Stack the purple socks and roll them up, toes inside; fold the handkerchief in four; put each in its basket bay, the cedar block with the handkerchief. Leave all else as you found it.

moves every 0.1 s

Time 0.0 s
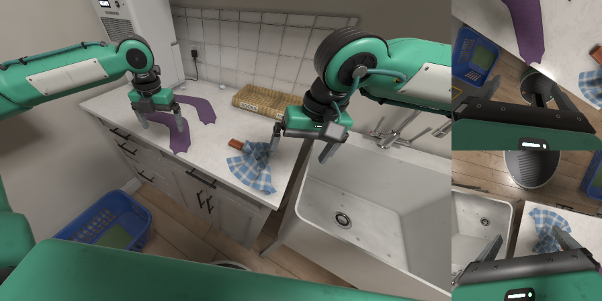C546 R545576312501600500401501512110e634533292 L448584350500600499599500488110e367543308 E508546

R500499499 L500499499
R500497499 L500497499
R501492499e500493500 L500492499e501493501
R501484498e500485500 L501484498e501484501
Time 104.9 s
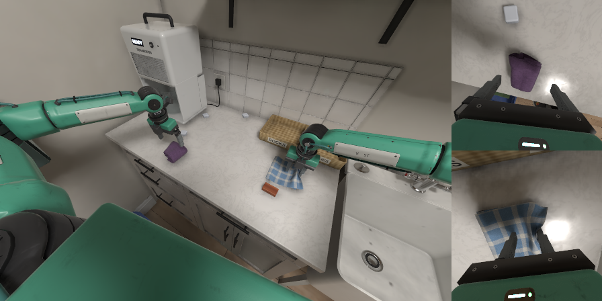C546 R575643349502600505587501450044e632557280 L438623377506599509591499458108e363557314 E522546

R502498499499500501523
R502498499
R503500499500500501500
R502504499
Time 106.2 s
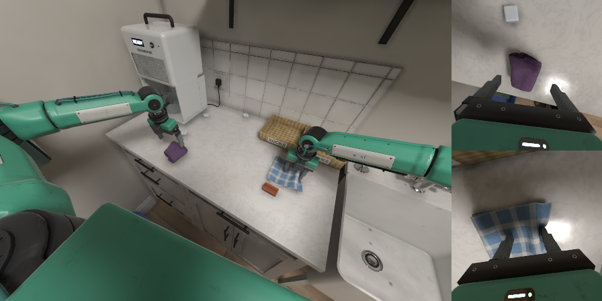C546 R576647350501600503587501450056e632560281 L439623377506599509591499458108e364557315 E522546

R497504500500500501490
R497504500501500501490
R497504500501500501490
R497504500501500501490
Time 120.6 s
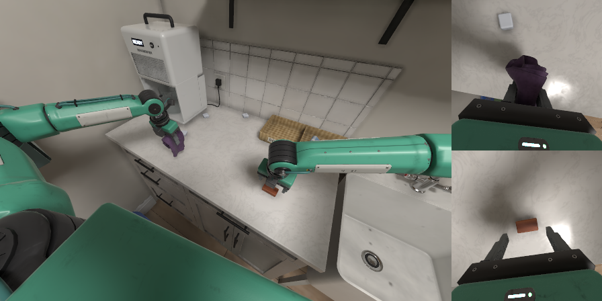C546 R545632327514597521582501443082e622549289 L441624378509599514588499452034e363557314 E522546

L503491499
R500499499
Re498498501
hold
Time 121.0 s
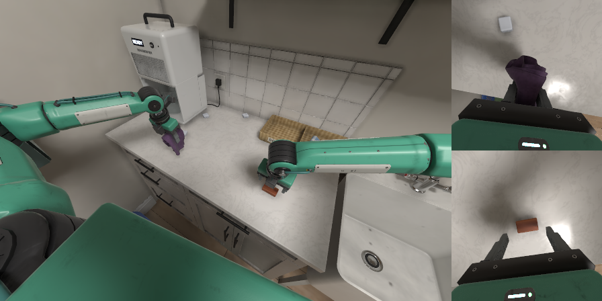C546 R545632327514597521582501443082e622549289 L441622378509598515588499452034e363557314 E522546

hold
hold
hold
hold
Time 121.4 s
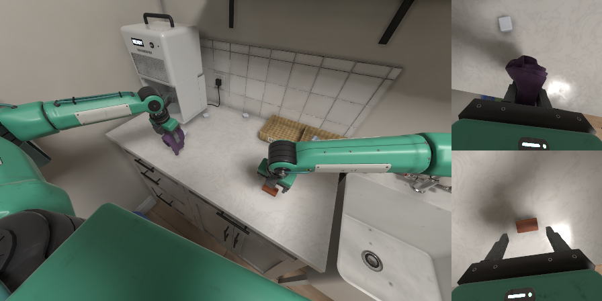C546 R545632327514597521582501443082e622548289 L441622378509598515588499452034e363557314 E522546

hold
hold
hold
hold
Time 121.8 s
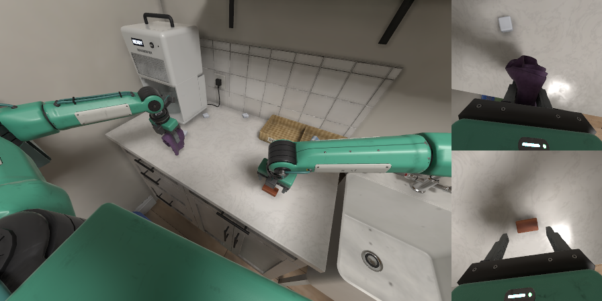C546 R545632327514597521582501443082e622548289 L441622378509598515588499452034e363557314 E522546

hold
hold
hold
hold
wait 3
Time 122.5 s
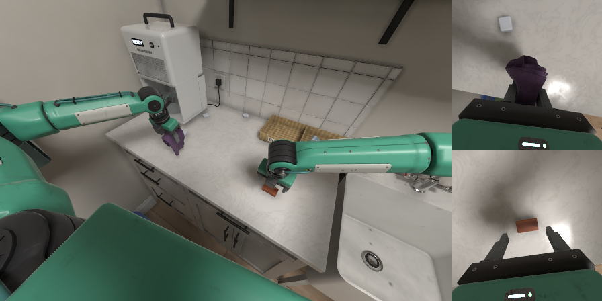C546 R545632327514597521582501443082e622548289 L441622378509598515588499452034e363557314 E522546

L507496500
L515492503501501499500e510493512
L526487506
L536483509502500499500
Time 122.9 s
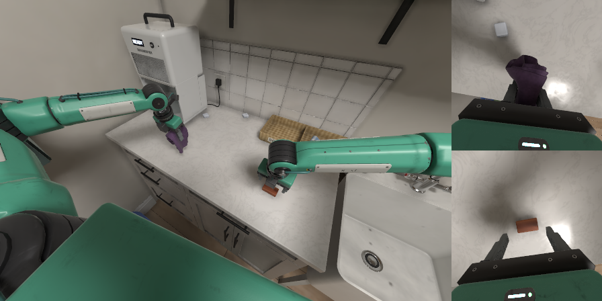C546 R545631327514597521582501443082e622548289 L448619380510598516587499451034e367555318 E522546

L542481511
L545481511502501499500
L546483511502501499500
L546486511502501499500e535487528
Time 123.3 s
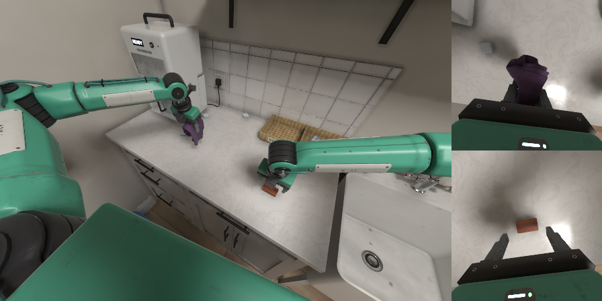C546 R545632327514597521582501443082e621548289 L466612386511598518587499451034e379550331 E522546

L546489512502501499500
L547491512503500498500
L547495512
L547496512502501499500
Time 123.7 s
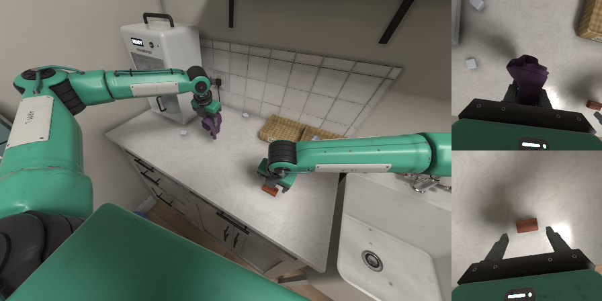C546 R545631327514597521582501443082e621548289 L486609392513597521587499450034e395547342 E522546

L548497512503501499500e542495520
L548498512503501498500e543496518
L548498512e544499516
L547499512502500499500e547502515
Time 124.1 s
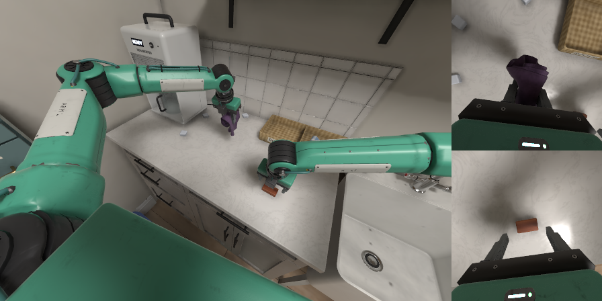C546 R545631327514597521582501443082e621548289 L507608398514596523586499449034e414545350 E522546

L548499512503500499500e546502512
L548499512503501498500e547502510
L547499512
L547500512502501499500
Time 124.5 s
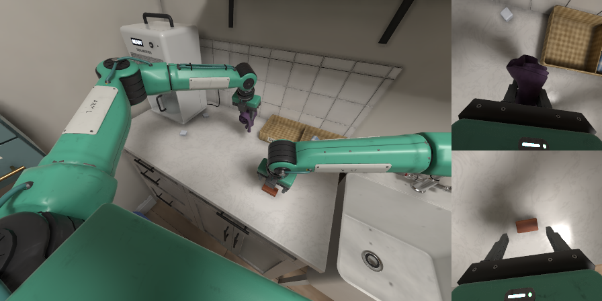C546 R545631327514597521582501443082e621548289 L528608404516595526586499449034e433546354 E522546

L547501512503500499500
L546502512503500498500
L546503512503501498500e551508498
L546504512
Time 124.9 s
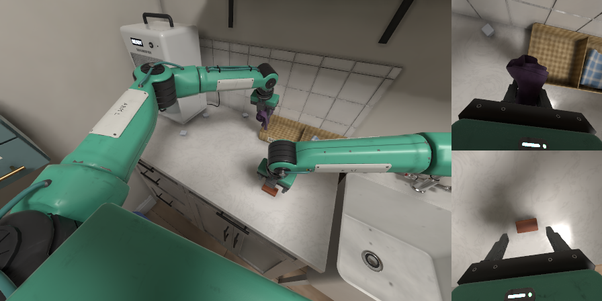C546 R545631327514597521582501443082e621548289 L548610410518594529585500448034e454549355 E522546

L545504512503501499500
L543505512
L533511510502500499500
L523519506502500499500
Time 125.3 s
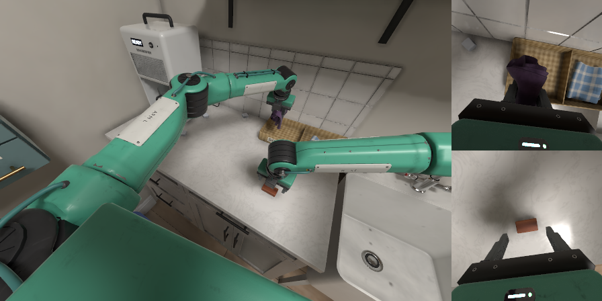C546 R545631327514597521582501443082e620548289 L566613416519593531585500447034e476554350 E522546

L511527503
L504533500
L504534496e515519495
L509531493
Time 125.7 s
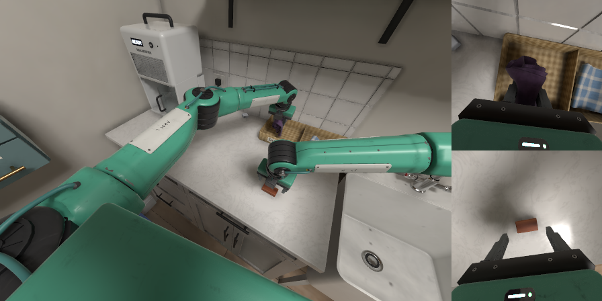C546 R545631327514597521582501443082e621548289 L571627416519593532585500447034e483562348 E522546

L514527490
L515526488
L514522488
L511518490
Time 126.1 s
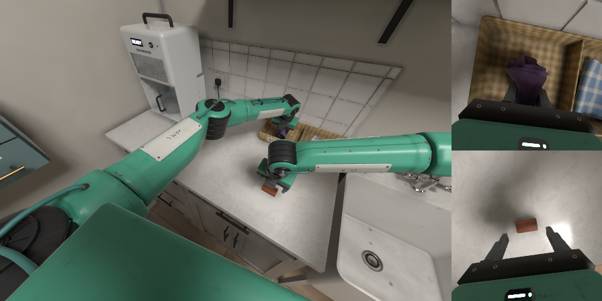C546 R545631327514597521582501443082e620548289 L577638413520593532585500447034e490569344 E522546

L506512494
L503506495500500500524
L499500498
L499496498500500500533
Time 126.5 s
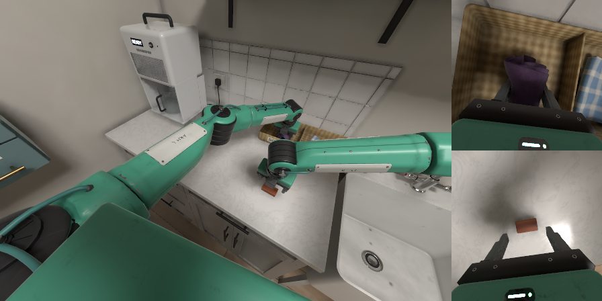C546 R545631327514597521582501443082e621548289 L580643411519593532585500447058e493572342 E522546

L498494498
L499494498
hold
hold
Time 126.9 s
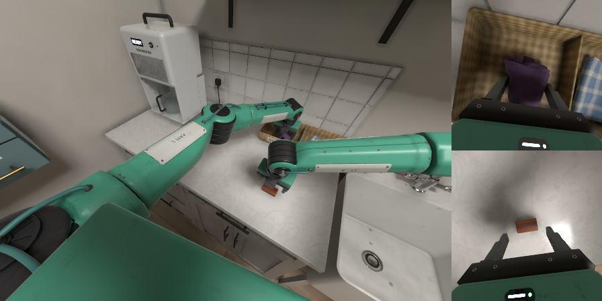C546 R545631327514597521582501443082e621548289 L580641411519593532585500447080e493571342 E522546

hold
hold
hold
L497498498
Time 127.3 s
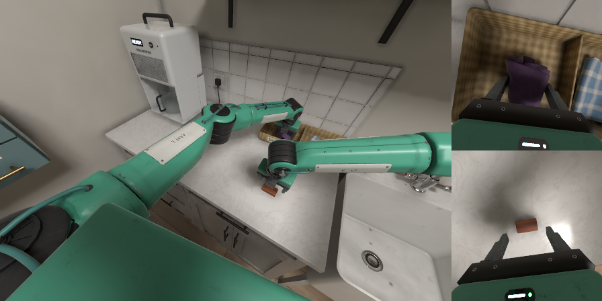C546 R545631327514597521582501443082e621548289 L580641411519593532585500447080e493571342 E522546

L496498498
hold
hold
hold
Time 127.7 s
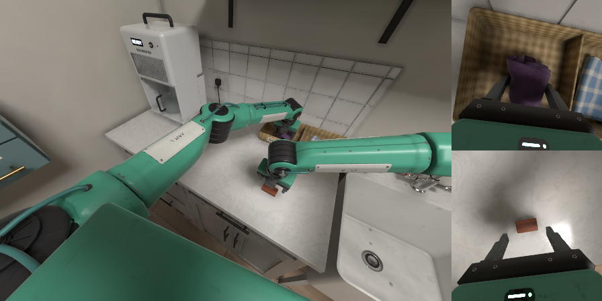C546 R545631327514597521582501443082e621548289 L579641411519593532585500447080e492571343 E522546

L498494497
L496487495
L494476491e488482507
L492467488
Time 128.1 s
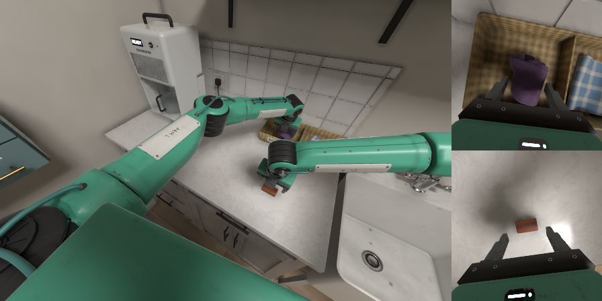C546 R545631327514597521582501443082e621548289 L578634409519593532585501447080e488567345 E522546

L488461488
L485461488
L478461490499500500500
L471463491498500501500
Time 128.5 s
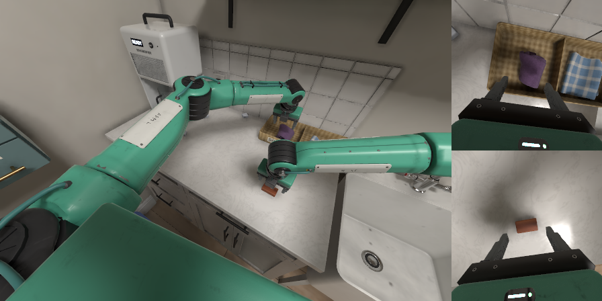C546 R545632327514597521582501443082e620548289 L570618404519593532585500447080e476555351 E522546

L463470492497500502500e465479508
L458478491497500502500e460482507
L452486491496500502500e456489507
L450493491496500502500e454494505
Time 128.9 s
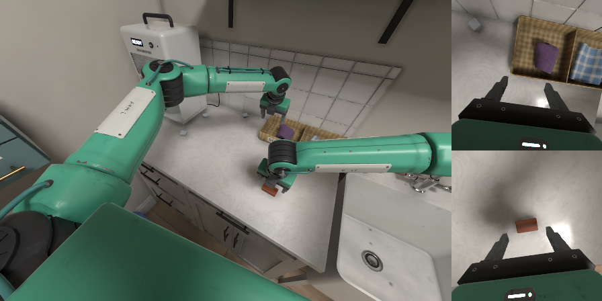C546 R545631327514597521582501443082e621548289 L552609401517595527585500447080e458547354 E522546

L448498492496500502500e454496503
L449501491496500503500
L451501491497500503500
L456500492497500502500
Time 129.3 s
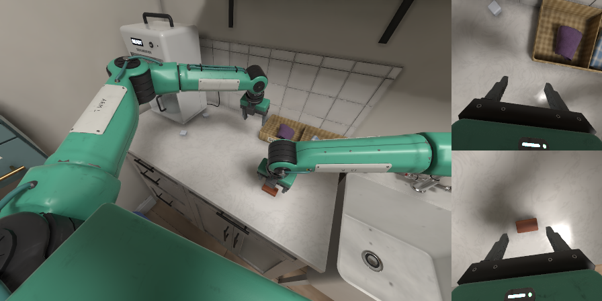C546 R545631327514597521582501443082e621548289 L530609397514596523585500447080e437545354 E522546

L467499494
L479498495498500501500
L491499497
L498499498
